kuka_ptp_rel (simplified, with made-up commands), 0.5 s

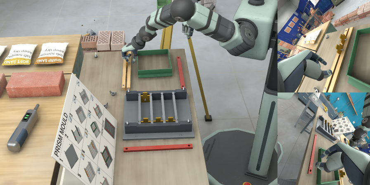R joints 144 24 44 131 8 -12 -64, 342 0 149, 0 0 -100, 10 99 0, 8, tips 13 24 105, 13 54 105, 5 36 62, -8 34 55. L joints 137 30 24 107 27 7 -24, 563 234 99, 1 0 -100, -100 4 -2, 10, tips 13 -23 104, 12 -56 105, 6 -36 62, -8 -34 55. Torso joints 721. Base. Camera -108 1526 1065, 34 -70 -63, -91 -41 -5

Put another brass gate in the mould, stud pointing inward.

R: PTP_REL {A1 0.04, A2 -0.01, A3 0.03, A4 0.06, A5 0.01, A6 0.04, A7 0.05}
R: GRIP(8.2)
L: PTP_REL {A1 -9.00, A2 -18.49, A3 8.15, A4 -16.65, A5 16.27, A6 -6.42, A7 27.11}
L: GRIP(11.0)
